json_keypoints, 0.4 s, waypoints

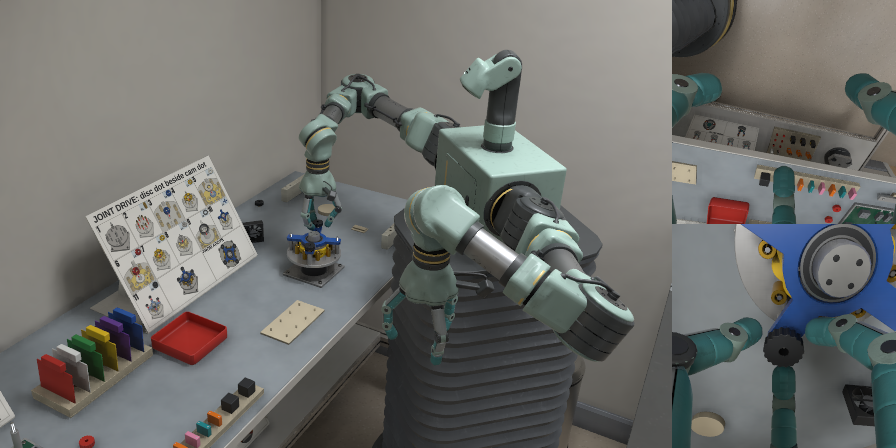R 340 -336 118, 0 0 -100, 94 -35 0, 35, tips 0 -26 147, 22 13 146, -22 12 146. L 327 392 268, 0 0 -100, 1 100 0, 92, tips 0 54 147, 47 -27 147, -46 -27 146. Base. Camera 731 1304 1004, -23 -85 -47, -97 25 1
{"right": {"points": [339.6, -335.8, 238.4, 313.8, -326.2, 118.4, 365.3, -345.2, 118.4], "thumb": [0.0, -25.6, 146.7], "index": [22.2, 12.5, 146.2], "middle": [-21.9, 12.5, 146.3]}, "left": {"points": [327.4, 391.8, 388.1, 327.7, 447.7, 268.2, 327.0, 336.1, 268.1], "thumb": [0.0, 53.7, 147.1], "index": [46.8, -27.2, 146.8], "middle": [-46.4, -26.8, 146.4]}, "base": [0.0, 0.0, 0.000]}

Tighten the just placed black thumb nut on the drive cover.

{"right": {"points": [340.1, -336.5, 238.7, 317.6, -341.5, 118.7, 362.2, -331.2, 118.6], "thumb": [0.0, -20.6, 146.7], "index": [18.2, 10.5, 146.2], "middle": [-17.9, 10.5, 146.3]}, "left": {"points": [327.2, 390.9, 388.3, 326.9, 447.2, 268.5, 327.8, 335.5, 268.1], "thumb": [0.0, 53.8, 147.1], "index": [46.5, -26.9, 146.8], "middle": [-46.7, -26.9, 146.4]}, "base": [0.0, -0.2, 0.001]}
